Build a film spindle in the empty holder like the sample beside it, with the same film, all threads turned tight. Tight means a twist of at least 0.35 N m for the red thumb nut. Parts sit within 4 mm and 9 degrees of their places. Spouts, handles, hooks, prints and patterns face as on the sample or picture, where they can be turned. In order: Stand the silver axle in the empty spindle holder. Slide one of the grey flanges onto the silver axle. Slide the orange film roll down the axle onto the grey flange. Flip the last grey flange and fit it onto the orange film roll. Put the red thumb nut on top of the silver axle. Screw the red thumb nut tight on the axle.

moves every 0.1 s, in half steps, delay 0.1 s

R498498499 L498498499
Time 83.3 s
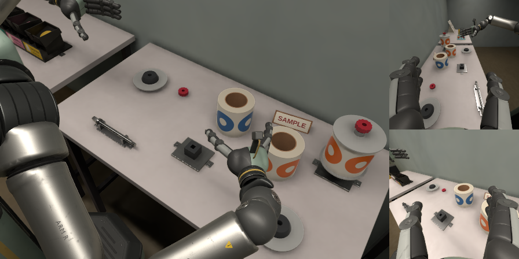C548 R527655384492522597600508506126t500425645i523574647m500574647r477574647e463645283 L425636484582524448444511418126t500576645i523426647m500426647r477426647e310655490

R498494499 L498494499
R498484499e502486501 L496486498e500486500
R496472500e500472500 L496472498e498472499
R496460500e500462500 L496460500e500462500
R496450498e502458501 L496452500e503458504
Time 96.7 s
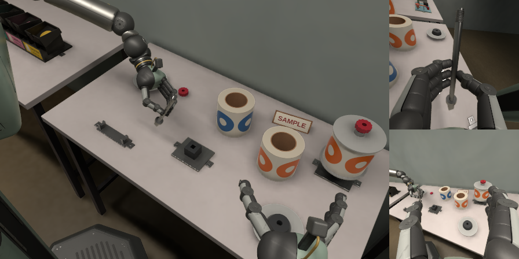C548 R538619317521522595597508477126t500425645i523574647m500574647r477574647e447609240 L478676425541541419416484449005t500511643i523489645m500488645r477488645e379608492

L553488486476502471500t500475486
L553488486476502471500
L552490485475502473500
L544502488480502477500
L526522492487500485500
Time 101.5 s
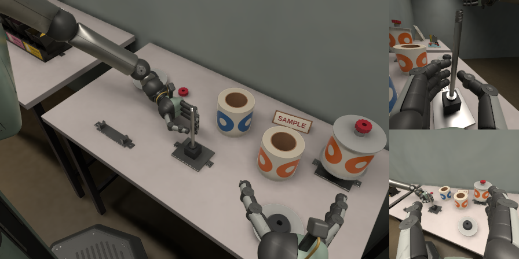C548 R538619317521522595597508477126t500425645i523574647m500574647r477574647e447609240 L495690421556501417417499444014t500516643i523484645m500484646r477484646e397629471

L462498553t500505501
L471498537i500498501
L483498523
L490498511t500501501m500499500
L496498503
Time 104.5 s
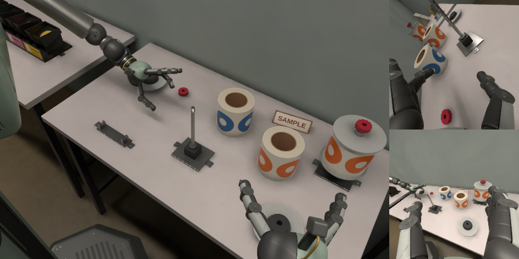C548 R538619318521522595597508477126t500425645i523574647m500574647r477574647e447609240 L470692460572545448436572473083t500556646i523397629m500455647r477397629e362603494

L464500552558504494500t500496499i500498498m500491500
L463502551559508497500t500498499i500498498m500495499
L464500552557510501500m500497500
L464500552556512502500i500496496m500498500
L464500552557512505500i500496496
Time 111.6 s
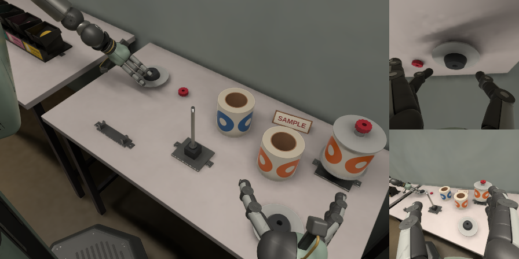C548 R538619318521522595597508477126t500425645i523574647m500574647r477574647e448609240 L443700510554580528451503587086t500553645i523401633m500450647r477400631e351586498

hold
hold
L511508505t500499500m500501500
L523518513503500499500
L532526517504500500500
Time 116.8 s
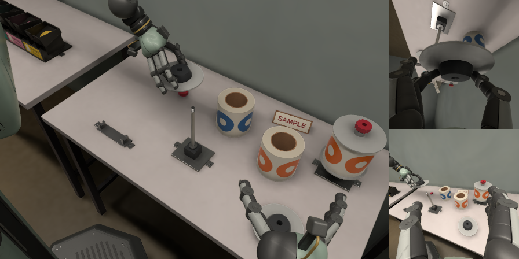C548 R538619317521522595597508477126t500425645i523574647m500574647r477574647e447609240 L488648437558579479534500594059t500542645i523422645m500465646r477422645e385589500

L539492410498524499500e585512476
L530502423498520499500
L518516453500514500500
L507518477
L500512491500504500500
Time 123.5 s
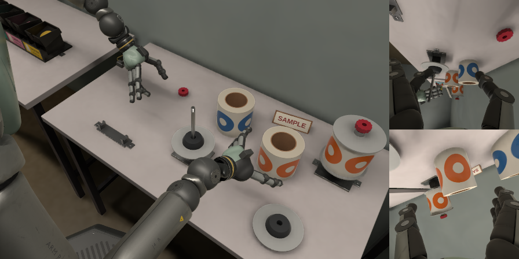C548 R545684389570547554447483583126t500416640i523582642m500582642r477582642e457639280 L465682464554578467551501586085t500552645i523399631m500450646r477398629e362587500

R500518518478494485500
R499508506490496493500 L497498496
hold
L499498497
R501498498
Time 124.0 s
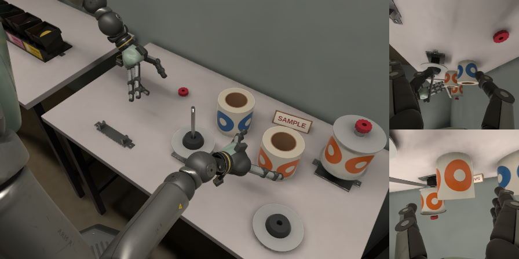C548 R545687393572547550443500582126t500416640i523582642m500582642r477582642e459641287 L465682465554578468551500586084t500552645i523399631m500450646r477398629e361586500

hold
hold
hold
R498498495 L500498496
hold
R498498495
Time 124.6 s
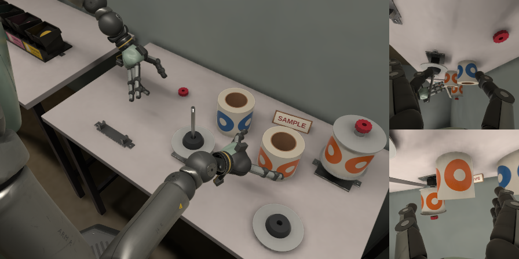C548 R545687393572547550443500582126t500416640i523582642m500582642r477582642e459641287 L465682465554578468551500586084t500552645i523399631m500450646r477398629e361586500

hold
L499498497
hold
R506504505
R523512517498500499500
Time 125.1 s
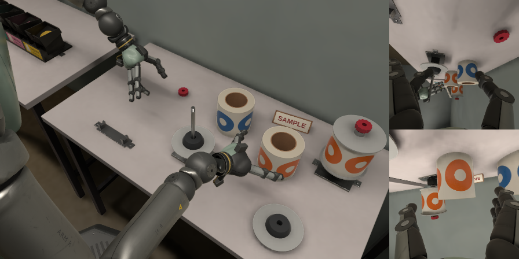C548 R545688392572547550443500582126t500416640i523582642m500582642r477582642e459641286 L465682464554578468551500586084t500552645i523399631m500450646r477398629e361586500

R539522530 L499498497
R550530539
R552530540
R547526536
R536522526500502500500
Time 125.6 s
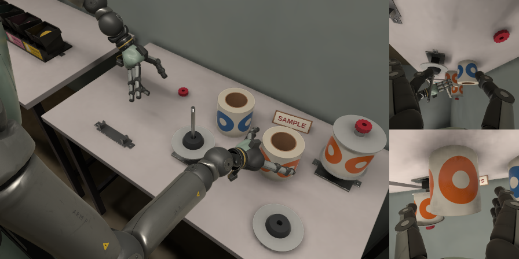C548 R558695402573547550443501582126t500416640i523582642m500582642r477582642e465641300 L465682464554578468551500586084t500552645i523399631m500450646r477398629e361586500

R529518518
R519512511
R510504507
R504502500
hold
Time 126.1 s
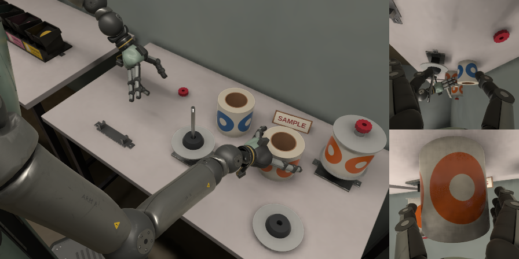C548 R564699407573547549444501583126t500416640i523582642m500582642r477582642e469640310 L465682464554578468551500586084t500552645i523399631m500450646r477398629e361586500

R499498497
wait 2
R497498496t500503502i500497502m500497502r500497502
Rt500505503i500495503m500495503r500495503
hold
R501498498t500505503i500495503m500495503r500495503
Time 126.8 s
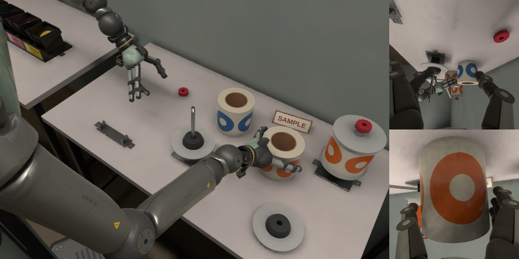C548 R564699406573547549444501583126t500418641i523579644m500579644r477579644e469640310 L465682464554578468551500586084t500552645i523399631m500450646r477398629e361586500

Ri500496502m500496502r500496502
Rt500503502i500495502m500495502r500495502
Rt500504502i500495501m500495501r500495501
Rt500504502
Rt500504501i500495500m500495500r500499500
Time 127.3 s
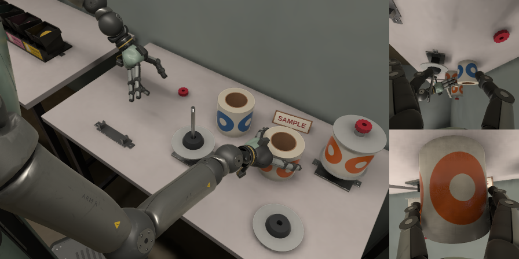C548 R564699407573547549444501583126t500423644i523572646m500572646r477573646e469640311 L465682464554578468551500586084t500552645i523399631m500450646r477398629e361586500

Rt500504500i500495500m500495500
Rt500503500i500495500m500497500
Rt500504499i500499500m500500501
Rt500504500
Rt500502501i500498501m500498501r500498501
Rt500513504i500489503m500488502r500490503
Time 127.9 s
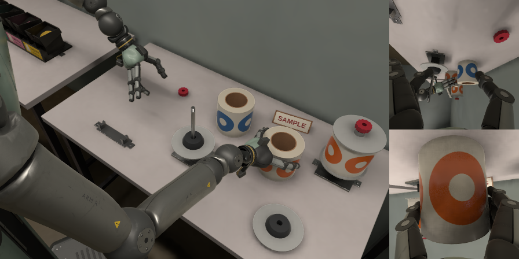C548 R564699407573547549444501583124t500429645i523569646m500571646r477573646e469640311 L465682464554578468551500586084t500552645i523399631m500450646r477398629e361586500

Rt500529506i500480504m500480504r500482505
Rt500542504i500475504m500475504r500477505
Rr500480504
Rt500541503i500475503
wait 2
R499496497
R499492497
R499488497
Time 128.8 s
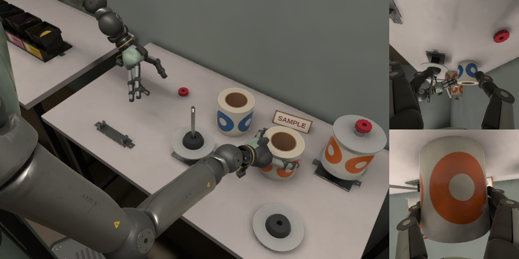C548 R564699407573547549444501583118t500432646i523567647m500568647r477568647e469640311 L465682464554578468551500586084t500552645i523399631m500450646r477398629e361586500

R499480497
R499472497
R501458498
R498442499504498497500i500476503m500477503r500479504
R492422498504496497500
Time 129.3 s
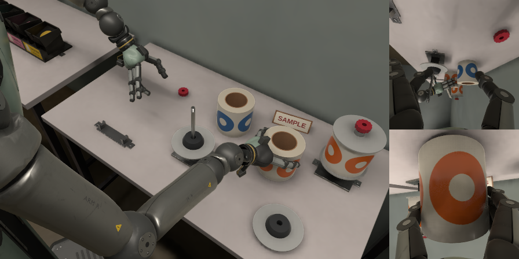C548 R564697406573549549444501583119t500431646i523567647m500568647r477568647e469640309 L465682464554578468551500586084t500552645i523399631m500450646r477398629e361586500

R478410500503488499500
R466404502501478498500
R457410502501468498500
R454416503504464497500
R451420505504462497500
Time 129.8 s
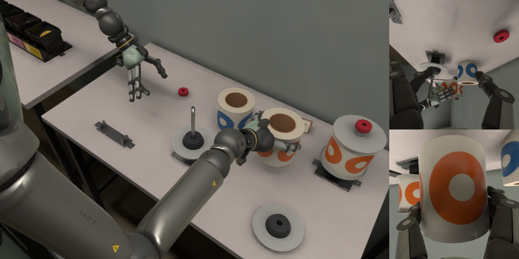C548 R558677407564548559432501573119t500431646i523567647m500568647r477568647e472637296 L465682464554578468551500586084t500552645i523399631m500450646r477398629e361586500

R451422505503462499500
R449422505503462499500
R449422505503462499500
R449424505503462499500
R452420504503462499500
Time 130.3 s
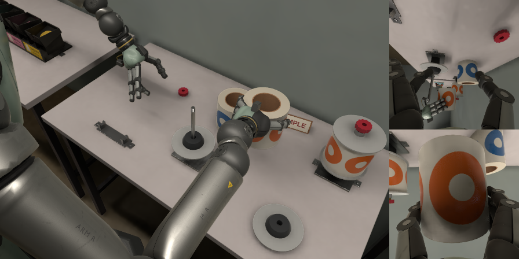C548 R544660409540548578411501545119t500431646i523567647m500568647r477568647e479629284 L465682464554578468551500586084t500552645i523399631m500450646r477398629e361586500

R454422504503464499500
R452424504503462499500
R449426505503462499500
R447430504503462499500
R439444507503462499500
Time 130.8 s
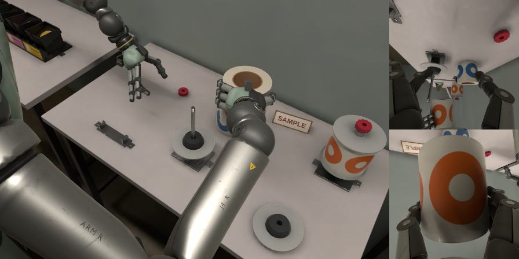C548 R531642410511548587401501512119t500431646i523567647m500568647r477568647e488619281 L465682464554578468551500586084t500552645i523399631m500450646r477398629e361586500

R434458508502464501500
R429474509502464501500
R424480510503462499500
R422488510502462501500
R428496508502466501500
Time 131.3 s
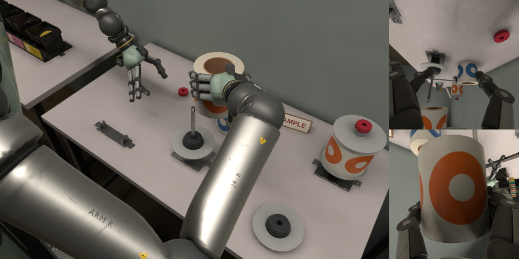C548 R512635413480548585403501477119t500431646i523567647m500568647r477568647e494614286 L465682464554578468551500586084t500552645i523399631m500450646r477398629e361586500

R445520505502474501500
R463544502502484501500
R484560497502494501500
R495566496
R501566494
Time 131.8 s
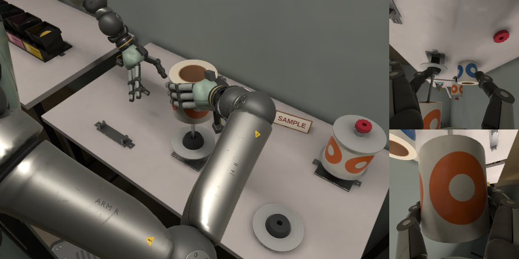C548 R499645415462548580410500457119t500431646i523567647m500568647r477568647e494616291 L465682464554578468551500586084t500552645i523399631m500450646r477398629e361586500

R498566495
R498562495
R498564495
R500554496501500498500
R498538495
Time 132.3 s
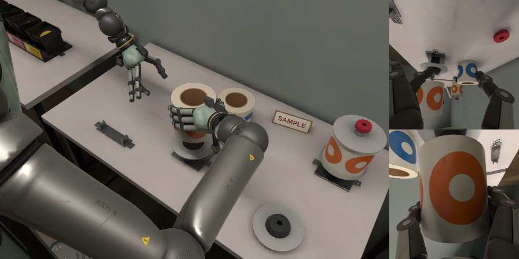C548 R499665415462547580410500457119t500431646i523567647m500568647r477568647e490622292 L465682464554578468551500586084t500552645i523399631m500450646r477398629e361586500

R498520495
R498506495
R499494497
hold
hold
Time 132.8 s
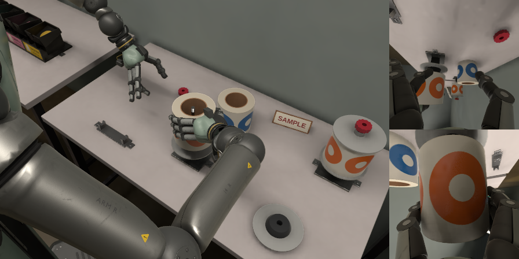C548 R499673415462547580410501457119t500431646i523567647m500568647r477568647e489623294 L465682464554578468551500586084t500552645i523399631m500450646r477398629e361586500

hold
hold
R498490495
R498488495
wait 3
R495504496505500503500
R495516497507500503500
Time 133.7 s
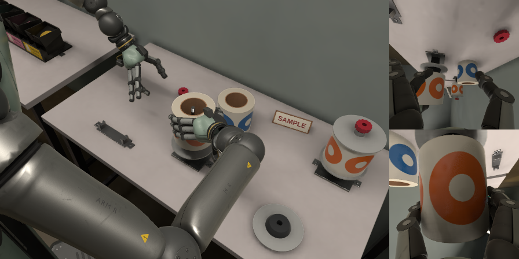C548 R499672415463548580410501457119t500431646i523567647m500568647r477568647e489623294 L465682464554578468551500586084t500552645i523399631m500450646r477398629e361586500

R495520496505500503500
R500512496504500500500
R496510494
R495510496
R497508496
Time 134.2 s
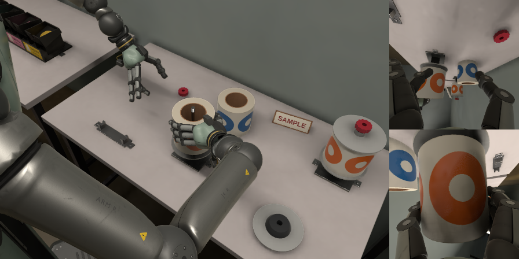C548 R499679415462544581410501457119t500431646i523567647m500568647r477568647e487625295 L465682464554578468551500586084t500552645i523399631m500450646r477398629e361586500

R500506496502500501500
R500500496
R500500496
hold
hold
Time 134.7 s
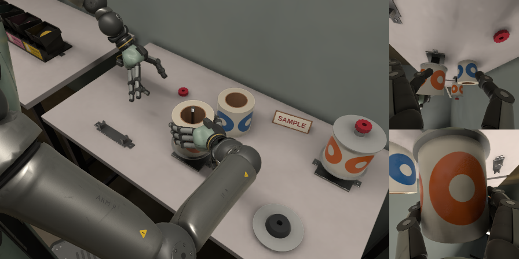C548 R499681416462544581410501457119t500431646i523567647m500568647r477568647e487626297 L465682464554578468551500586084t500552645i523399631m500450646r477398629e361586500

R497502496t500531503i500482503m500483503r500485503
R496498498t500510502i500494501m500494501r500495501
Rt500499500i500501500m500501500r500501500
hold
Rt500500501r500501501
Rt500501501i500501501m500501501
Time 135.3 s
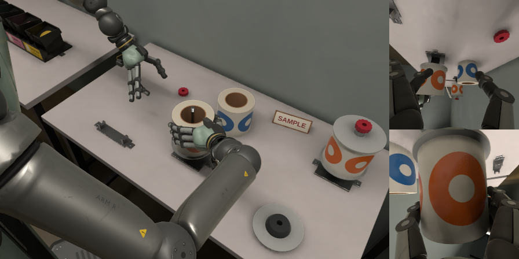C548 R499681416461544581410501457124t500428645i523569646m500570646r477570647e487626297 L465682464554578468551500586084t500552645i523399631m500450646r477398629e361586500

Rt500499501i500503500m500503500r500502500
R501496494t500494499i500508499m500507499r500506498
R507488481t500490496i500510497m500509497r500512495
R515480465t500488493i500510495m500509495r500512493
R520474448t500493495r500507496
R525468439t500496497r500502498
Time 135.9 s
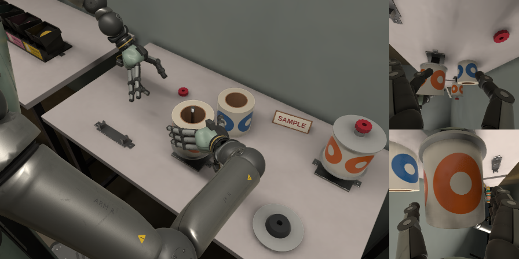C548 R501678411462544581410501457126t500418642i523580643m500580643r477582642e488624294 L465682464554578468551500586084t500552645i523399631m500450646r477398629e361586500

R526466435i500502499m500502499
R528466436
R522472449
R515478463
R509486477
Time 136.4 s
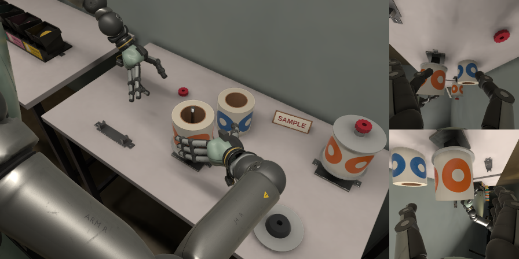C548 R508670396462544581410501457126t500416640i523583641m500582642r477583641e489618281 L465682464554578468551500586084t500552645i523399631m500450646r477398629e361586500

R504492486
hold
hold
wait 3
R498500499
R498502499
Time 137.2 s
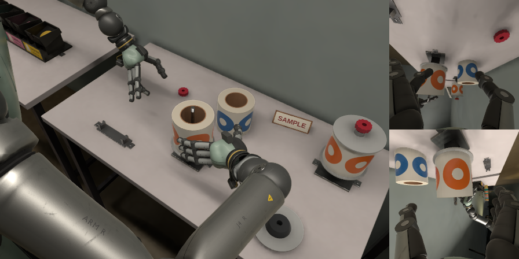C548 R509669393462544581410501457126t500416640i523583641m500582642r477583641e489616279 L465682464554578468551500586084t500552645i523399631m500450646r477398629e361586500

R498500499
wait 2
Ri500501500r500501500
Rt500503502i500506497m500498502r500506497
Rt500506503i500512494m500495503r500512494
Rt500508504i500516490m500492504r500516490
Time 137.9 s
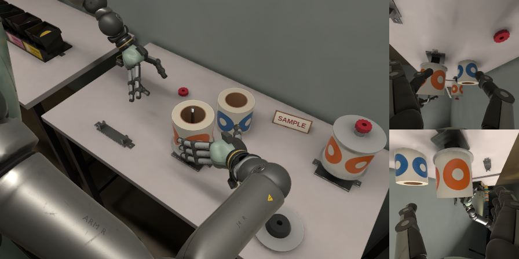C548 R509669394462544581410501457126t500416640i523585641m500582642r477584641e489616280 L465682464554578468551500586084t500552645i523399631m500450646r477398629e361586500

Rt500507504i500511493m500493504r500511493
Ri500508493r500508493
Rr500505496
hold
hold
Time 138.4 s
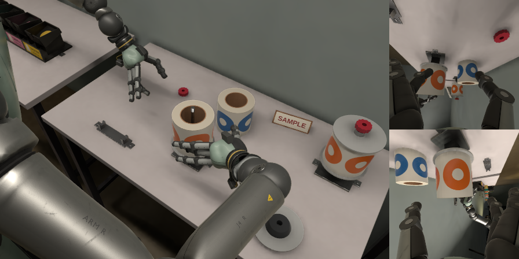C548 R509669394462544581410501457126t500424645i523601630m500575647r477601630e489616279 L465682464554578468551500586084t500552645i523399631m500450646r477398629e361586500

R512506479494508499500t500504500m500496500
R528514460487518500500t500507500i500501500m500493500
R543522438479526503500t500509500m500490500
R553528426474532503500t500510499m500490499
R558532419473536501500t500509499m500490499
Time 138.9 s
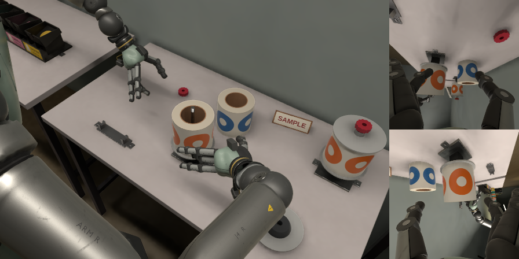C548 R515673386471551581405497468118t500431645i523604628m500567647r477603629e488615274 L465682464554578468551500586084t500552645i523399631m500450646r477398629e361586500

R559534417473538501500t500508500m500490500
R561534418475540501500t500507500m500495500
R558534421476542500500t500506500m500495500
R558536421478542500500t500507500m500495500
R558536421480542499500t500501500m500498500
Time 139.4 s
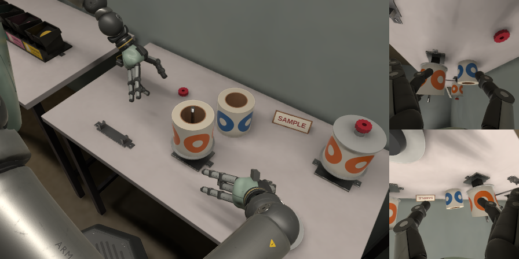C548 R533683364498570571400492506094t500442645i523603629m500555647r477603629e483610262 L465682464554578468551500586084t500552645i523399631m500450646r477398629e361586500

R558534421481542498500t500506501i500498501m500483500r500498502e482500482
R555532426482540496500t500498500i500499500m500499500r500499500
R544526441486534496500t500501500i500500499m500501500
R531518457491524496500t500502500i500501499m500499500
R517510473495514497500t500503500m500503500r500504496
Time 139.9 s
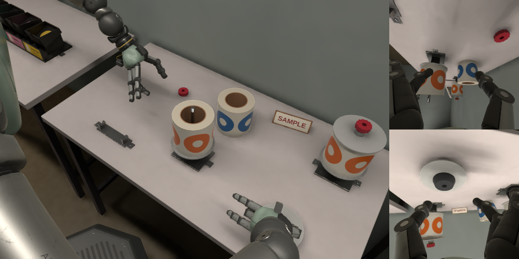C548 R548693344523581555410497542085t500445646i523601630m500547647r477600632e479609257 L465682464554578468551500586084t500552645i523399631m500450646r477398629e361586500

R508504488496508498500r500504496
R502500496i500501500r500504496
Rt500501499
R498498499
hold
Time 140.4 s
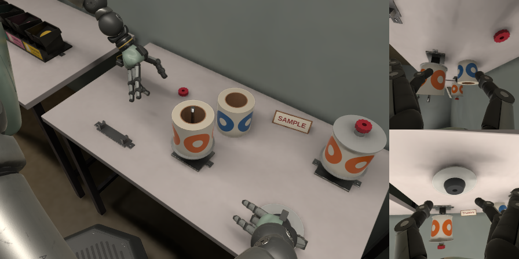C548 R551694340528582550413500549084t500448645i523603629m500550647r477598633e478609257 L465682464554578468551500586084t500552645i523399631m500450646r477398629e361586500

R499500502r500504496 Lt500499500i500498498m500502500
R503514512 Lt500495500m500506500
R510528525 Lt500492500m500509500
R514540536r500506494 Lt500489500m500511500
R517546539 Lt500491500m500511500
R513544533 Lt500493500m500505500
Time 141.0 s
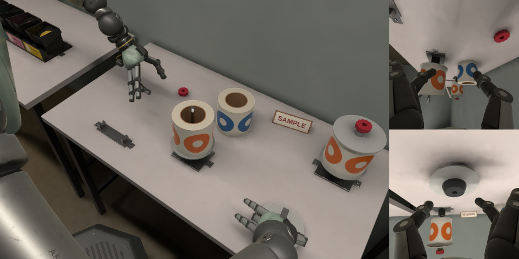C548 R554700345528582550413500549084t500448645i523603629m500550647r477598633e480614263 L465682464554578468551500586070t500546645i523400631m500458646r477398629e361586500

R509534522r500504496 Lt500494500m500505500
R505528513 Lt500496500m500504500
R505526509 Lt500495500
R502518505 Lt500499500m500501500
R500508504 Lt500495499i500498498m500507499r500501501
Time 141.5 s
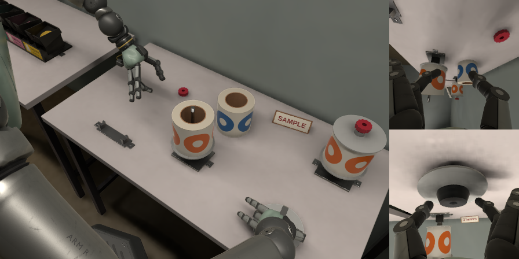C548 R557710351528582550413500549084t500448645i523603629m500550647r477599633e482620273 L465682464554578468551500586054t500538645i523400631m500466646r477398629e361586500

Rr500504496 Lt500499500m500501500r500499500
Lt500497500m500504500r500501500
Li500496496m500498500r500500499
Li500496496m500498500
Rt500502500m500499500 L499496497500502500500r500498498
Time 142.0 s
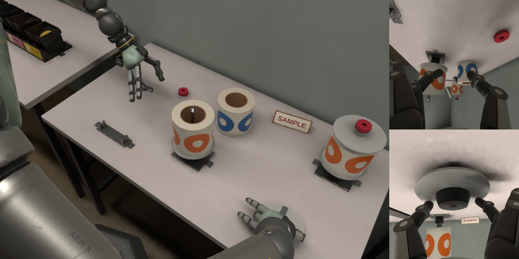C548 R557712352528582550413500549084t500448645i523603629m500550647r477598633e482620274 L465682464554578468551500586047t500535645i523400632m500470646r477400631e361586500

Rt500505500m500496499 L502482490502508492500i500497498r500498498
Rt500509500m500492499 L507464481506518483500
Rt500511500m500490500 L510444469509528471500i500497497
Rm500489500 L516430461513532464500i500499499r500498498
Rt500506500m500489500 L517422455515536459500r500495496
